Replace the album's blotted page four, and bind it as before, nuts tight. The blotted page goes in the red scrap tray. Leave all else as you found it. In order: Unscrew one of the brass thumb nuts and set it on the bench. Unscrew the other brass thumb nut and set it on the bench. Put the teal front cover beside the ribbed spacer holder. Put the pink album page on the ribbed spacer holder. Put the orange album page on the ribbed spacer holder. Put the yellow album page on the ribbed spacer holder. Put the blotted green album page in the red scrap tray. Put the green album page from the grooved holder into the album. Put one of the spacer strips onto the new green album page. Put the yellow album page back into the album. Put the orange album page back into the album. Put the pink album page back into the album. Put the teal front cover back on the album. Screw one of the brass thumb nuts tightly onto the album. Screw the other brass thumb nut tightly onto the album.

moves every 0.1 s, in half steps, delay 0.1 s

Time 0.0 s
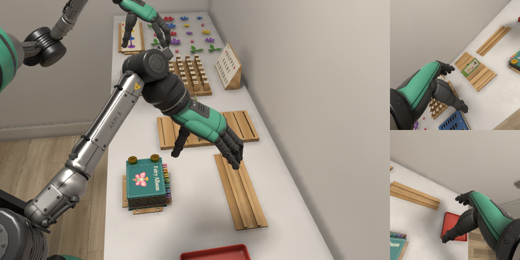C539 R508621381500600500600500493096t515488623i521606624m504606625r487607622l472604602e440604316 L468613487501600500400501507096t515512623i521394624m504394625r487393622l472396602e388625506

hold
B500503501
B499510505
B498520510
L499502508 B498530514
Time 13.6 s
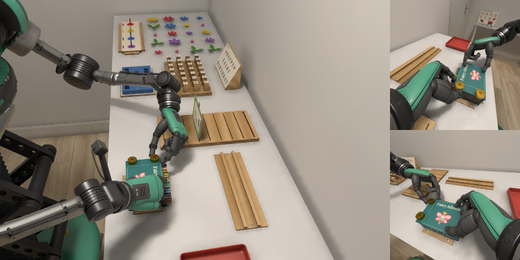C539 R473667402486574566598499521040t517509624i516583625m506544574r490540566l478539560e391613314 L480669431452571447429504570015t515473624i514430625m507456572r490460564l479461558e410649511

Ri498504500 Lt501494499i502509499r500500499l500500499
Rt499502500 Lt501493498i502511498
Ri498504500 Lt501492498i502513497m500500499r500500499l500500499
Lt501491498i502514497r500499499
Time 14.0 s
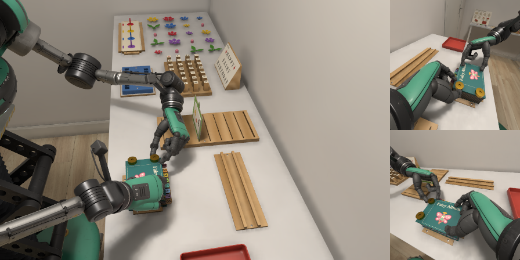C539 R473667402486574566598499521039t517509624i515584626m506544574r490540566l478539560e391613314 L480668431451571449431505573013t515472624i515432625m507457570r490460563l479460556e412648509

L493508495503502503500t501490498i502514497r500499499
Lt501489497i502515496m500500499r500499499l500500499
Ri498504500 Lt502487497i502517496r500500499
Lt502486496i502518495r500500499
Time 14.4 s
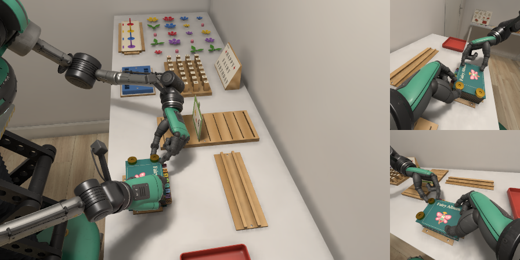C539 R473667402486574566598499521039t517510624i515584626m506544574r490540566l478539560e391613314 L480668431451571449431505572012t514471624i515432625m507456569r490459562l478460556e413648509

Lt503485496i503519495m500500499r500500499
Lt503484495i503520494l501499499
Rt498500500 L491510495r500500499
Lt503485496
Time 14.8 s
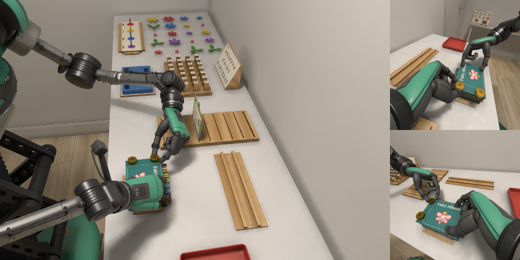C539 R473667402486574566598499521039t517510624i515585626m506544574r490540566l478539560e391613314 L479668431451571449432505573005t513468623i516440624m507457568r490459561l479460555e413648509

Li502512496
Ri497503499 Lt504486496i502514496
Lt504484495i502515495
Rt498499500 L494508494501500503500t505483495i503516495m500499499
L493510495501490503500t505482494i503517494
Ri498502500 L491510497501476503500
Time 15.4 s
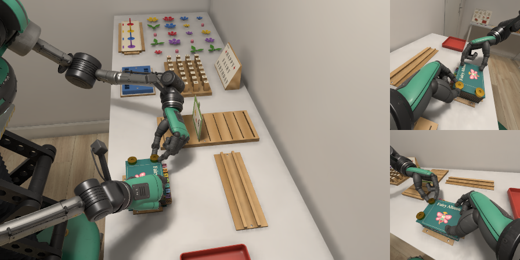C539 R473667402486574566598499521039t517510624i515585625m506544574r490540566l478539560e391613314 L480668431452571448429504571005t513468623i516440624m507456567r490459560l479459554e412648510

L489508496501470503500t505480493i503518493r500499499l500500499
L491508497501468503500t506479493i503520492m500500499
Ri498501500 L491508497501466503500i503521491
Rt498499500 L489508494502466501500t506478492i502522490r500500499
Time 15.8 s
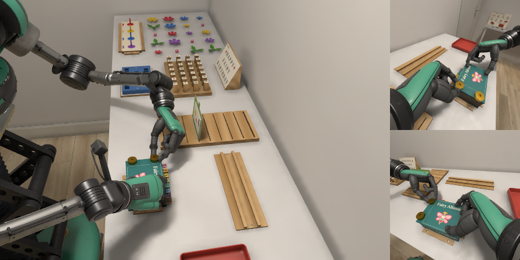C539 R473666402486574566598499521039t516510624i515585625m506544574r490540566l478539560e391613314 L479668432465571438415504552005t512467623i517440624m507456566r490458559l479459554e404653515

Rt498498500 L491508495500466500500t507477491i503523490
Ri499501499 L491510495499468502500t507475490m500500499l500500499
L491510495501468503500i505524489r500500499
L492510493501468503500t508474489i505525488
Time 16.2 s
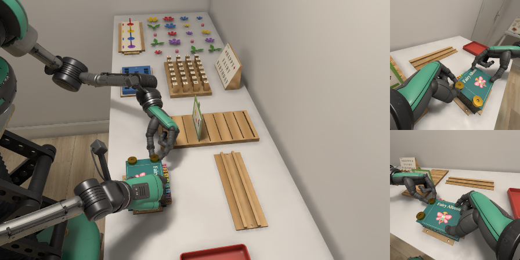C539 R473667402486574566598499521040t517510624i515585625m506544574r490540566l478539560e391613314 L478668432481571432405504531004t512467623i516440624m507456566r490458559l478459553e396657518

Rt498498500i499500500 L494508492501476503500t508473488i505526488l500499499
Lt508472488m500500499r499499499
Ri499499501 Lt508471487i505527486
Lt509470487i506528486
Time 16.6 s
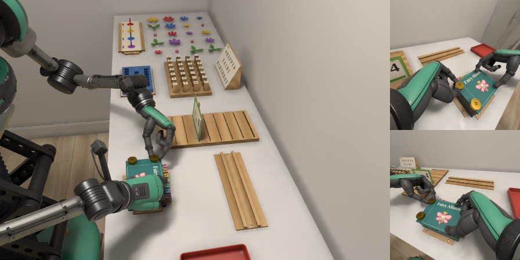C539 R473667402486574566598499521040t517509624i515585625m506544574r490540566l478539560e391613314 L478668432488571430402504521004t512467623i516440624m507456565r490458558l478458552e393659518

Lt507474489i504525488r500500499
Lt503488496i501511496
Lt500501500i500499500r500500501
Rt499505500i501495500m500500499r500500499l500500499 L497508490i500499500r500500501
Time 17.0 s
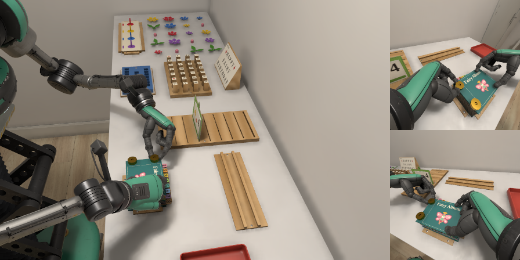C539 R473666402487574566598499521040t517509624i515585626m506544574r490540566l478539560e391613314 L478668432488571430402504521006t512469623i516440624m507456564r490458557l478458552e394659518

Rt499512499i501489499m500500497r500500497l501500497 Lt500501500i500498500
Rt499516499i501484499 Lt500501500i500498500
Rt499511499i501489499m500500497r500500497 Lt501505500i500495500m500500501
Rt498502500i499498500m500500497r500500497l501500497 Lt502508501i499491501m500501505r500502503l501502503
